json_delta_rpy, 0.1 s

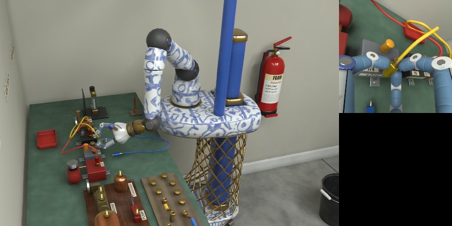R 498 218 914, 86 -31 -42, -26 -95 18, 12, tips 0 -17 132, 10 7 131, -10 7 132. Base. Camera 505 1517 1750, -21 -85 -48, -97 22 2

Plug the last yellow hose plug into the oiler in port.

{"arm": {"position": {"x": 5.1, "y": 3.0, "z": 3.5}, "rotation": {"roll": 0.1, "pitch": -3.4, "yaw": 1.2}, "grip": 0.00}}
